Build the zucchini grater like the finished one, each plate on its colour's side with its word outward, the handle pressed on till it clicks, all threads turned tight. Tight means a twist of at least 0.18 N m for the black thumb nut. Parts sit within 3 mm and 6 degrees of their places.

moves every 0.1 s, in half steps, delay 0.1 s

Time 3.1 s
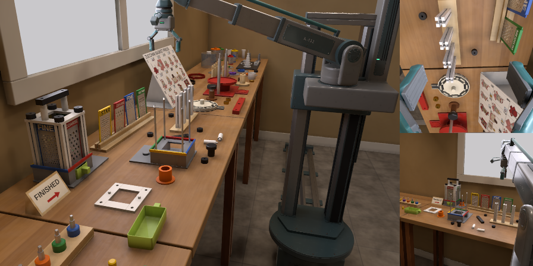C522 R466546583500600500403500525096e490496585

hold
hold
R510522493500500500460
R522548488500500500460
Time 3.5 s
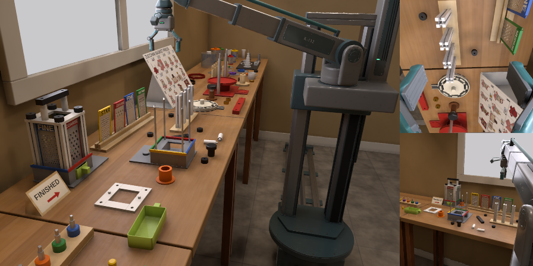C522 R466546583500600500403500525096e490496585

R538584479500498500460
R546608473500498500460
R552620471500496500460
R551620472500496500467
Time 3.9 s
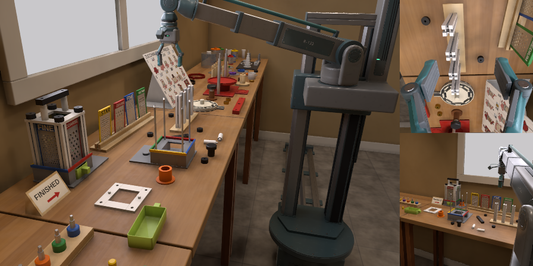C522 R472560579500600500403500524063e495506583

R542606477
R530588483500498500500
R517568489
R509550495
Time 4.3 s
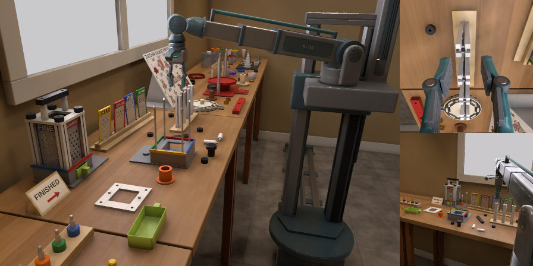C522 R479577576500600500402500522037e503523579

R503530497
R500514500
hold
hold
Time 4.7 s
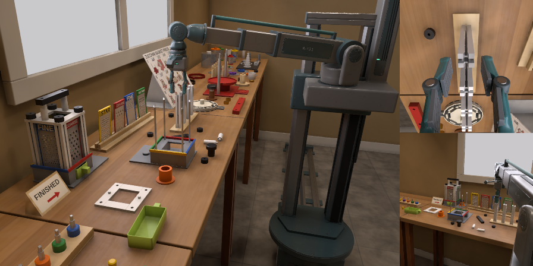C522 R480583575500600500402500522037e504529579

hold
R500520500
R501540501
R501554501
R500548500
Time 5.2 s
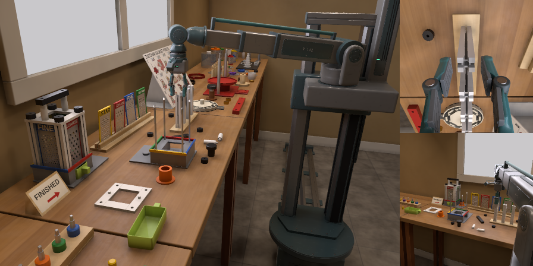C522 R480586575500600500402500522037e504531579

R500532500
hold
hold
R500502500500500500475
